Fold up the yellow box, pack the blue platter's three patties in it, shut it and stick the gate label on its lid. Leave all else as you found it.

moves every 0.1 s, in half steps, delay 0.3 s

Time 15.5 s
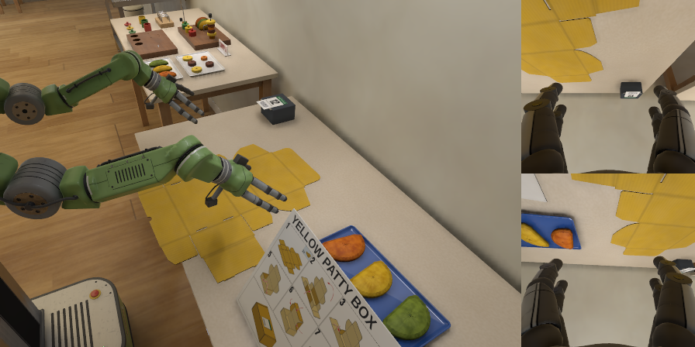C540 R495652417557571542440500580126t518426647i518574647m482574647r482426647e383618380 L437652523566571525465500594126t518574647i518426647m482426647r482574647e326624477

R497530501e502532501 L497532501e504532502
R498530499e502532501 L497532501e504532502
R498532499e502532501 L498532499e504532502
R498532499e502532501 L498532499e504532502
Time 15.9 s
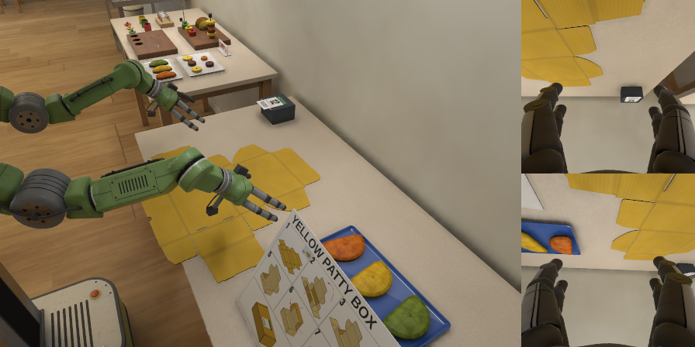C540 R495660417557571542440500580126t518426647i518574647m482574647r482426647e383626380 L437660523566571525465500594126t518574647i518426647m482426647r482574647e326631477

R497532501e502532501 L498530499e504532502
R497528501e502532501 L498530499e504532502
R498528499e502532501 L498530499e504532502
R498530499e503532499 L497530501e504532502
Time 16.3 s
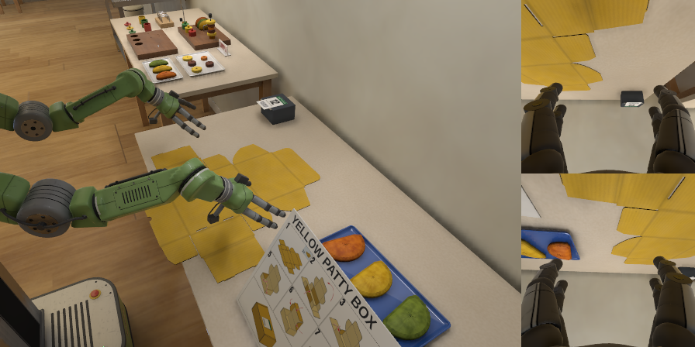C540 R495667417557571542440500580126t518426647i518574647m482574647r482426647e383633380 L437667523566571525465500594126t518574647i518426647m482426647r482574647e326638477

R498532499e502532501 L497532501e504532502
R497528501e502532501 L498530499e504532502
R497520501e504528502 L498520499e505530503
Re504516502 Le505518503
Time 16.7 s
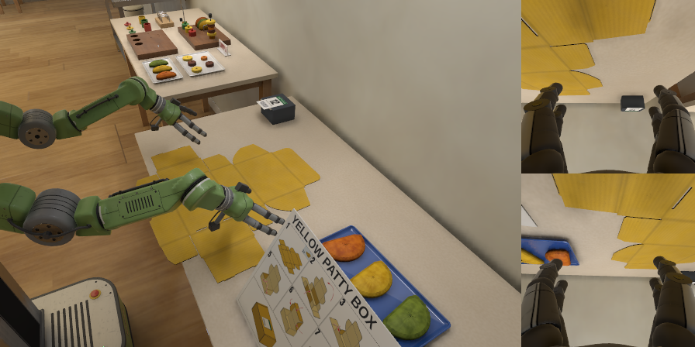C540 R495674417557571542440500580126t518426647i518574647m482574647r482426647e383640380 L437674523566571525465500594126t518574647i518426647m482426647r482574647e326645477

L497500501
hold
hold
hold
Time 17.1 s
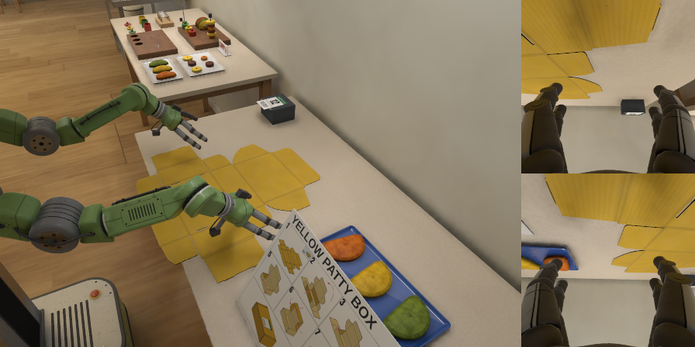C540 R495679417557571542440500580126t518426647i518574647m482574647r482426647e384645380 L437679523566571525465500594126t518574647i518426647m482426647r482574647e326651477

hold
L498498499t500505497i500495497m500495497r500505497
Lt500515491i500485492m500485492r500515492
Lt500522485i500476486m500476486r500524486
Lt500522483i500477484m500477484r500524484
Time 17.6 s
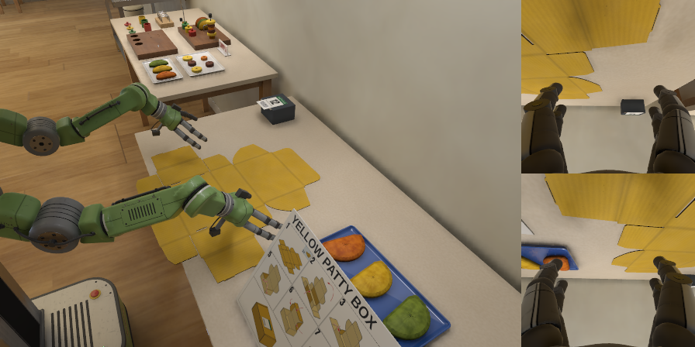C540 R495678417557571542440500580126t518426647i518574647m482574647r482426647e384645380 L437679523566571525465500594126t518574647i518426647m482426647r482574647e326651477

Li500484488m500484488
Lt500506494
hold
hold
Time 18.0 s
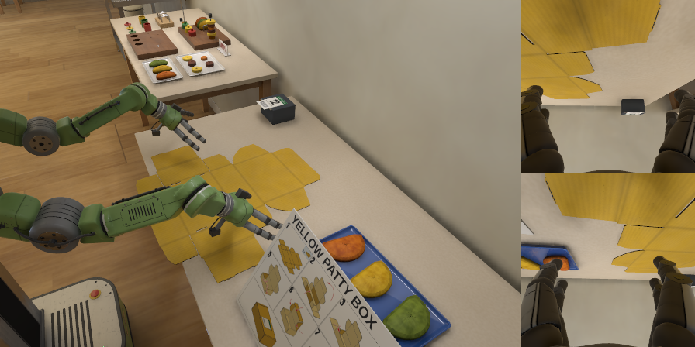C540 R495678417557571542440500580126t518426647i518574647m482574647r482426647e384645380 L437678523566571525465500594126t518598630i518403633m482403633r482598633e326651477

hold
Rt500495497i500506497m500506497r500494497
Rt500485491i500515492m500516492r500485492
Rt500478485i500524486m500524486r500476486
Rt500479483i500523484m500523484r500477484
Rt500486488i500516488r500484488
